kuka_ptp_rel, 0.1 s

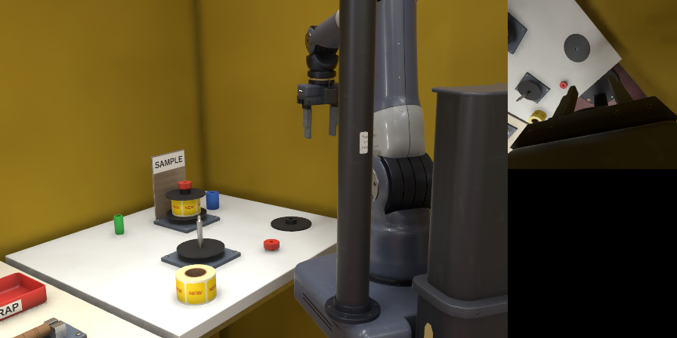R joints 2 14 90 1 74 -9, 446 -14 256, 4 1 -100, 11 -99 0, 60. Torso joints 522. Camera -779 531 491, 93 -28 -24, -30 -96 -3

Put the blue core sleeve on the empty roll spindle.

PTP_REL {A1 -1.75, A2 2.50, A3 -1.58, A4 0.21, A5 -1.85, A6 0.40}
